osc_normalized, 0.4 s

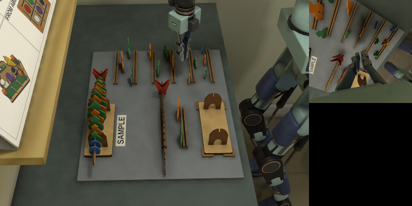R 463 -4 134, 0 0 -100, -79 -61 0, 8. Base. Camera 672 1150 1097, -6 -69 -72, -99 10 -1

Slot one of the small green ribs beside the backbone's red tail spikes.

[-0.169, -0.190, -0.021, 0.002, -0.004, -0.441, 0.87, 0.000, 0.000, 0.000]
